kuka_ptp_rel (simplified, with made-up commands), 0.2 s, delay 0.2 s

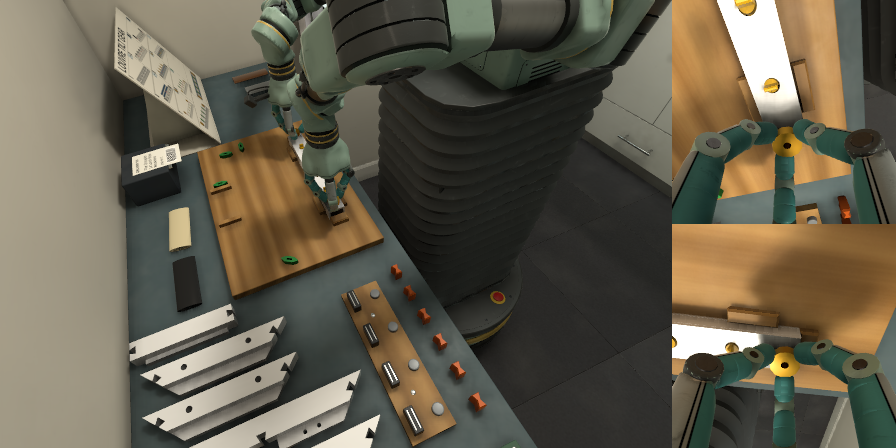R joints 62 49 -71 126 115 -121 -133, 392 -219 827, 1 1 -100, -41 -91 -1, 20, tips 0 -17 146, 16 9 146, -16 10 146. L joints 108 10 -130 114 110 -59 126, 399 44 826, -1 1 -100, -97 -24 1, 19, tips 0 18 146, 12 -8 146, -19 -10 147. Torso joints 324. Base. Camera 558 547 1368, -20 -61 -77, -91 40 -8

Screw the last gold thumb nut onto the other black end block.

R: PTP_REL {A1 2.57, A2 0.10, A3 -3.38, A4 -0.12, A5 -0.72, A6 2.22, A7 22.76}
R: GRIP(5.1)
L: PTP_REL {A1 -1.70, A2 1.30, A3 2.29, A4 0.85, A5 -0.90, A6 -3.30, A7 -20.28}
L: GRIP(4.5)
L: SET_thumb({thumb_x -1.0, thumb_y -1.1, thumb_z -0.6})
L: SET_index({index_x -0.8, index_y 0.6, index_z -1.0})
L: SET_middle({middle_x 2.0, middle_y 0.8, middle_z -1.0})
